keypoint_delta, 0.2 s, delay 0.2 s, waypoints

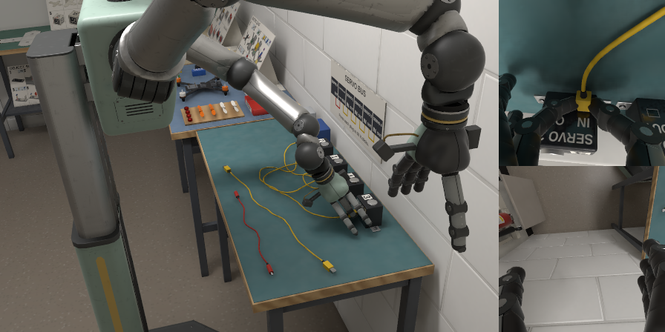R 246 455 625, 0 100 0, -23 0 97, 126, tips 0 -75 145, 23 74 147, 0 74 147, -23 74 147. L 241 856 1193, 52 85 6, -18 3 98, 9, tips 0 16 144, 23 -78 145, 0 -11 146, -23 -77 145. Base. Camera 888, -3 50 87, 100 6 0

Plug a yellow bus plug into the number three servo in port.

R502501500500500500500500500 L510500503503499491500500510t500470483i500501500m500542469r500499499 B500500500
